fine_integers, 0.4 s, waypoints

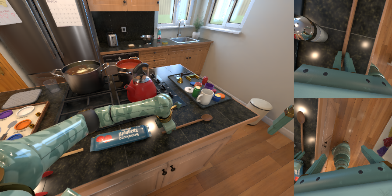R 412 -296 239, 0 0 -100, -35 -94 0, 110. L 490 45 14, 18 -21 -96, -76 -65 0, 11. Base. Head 21 39. Camera 135 30 504, 73 27 -63, 35 -94 0
41156,-29616,23901,30905,-5516,-41,11000,49008,4547,1433,27205,-12599,3926,1090,0,0,0,3600,6810

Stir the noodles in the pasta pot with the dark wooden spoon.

41176,-29597,23897,30902,-5515,-42,11000,48983,4578,1299,27212,-12589,3899,0,10,2,-4,3597,6809
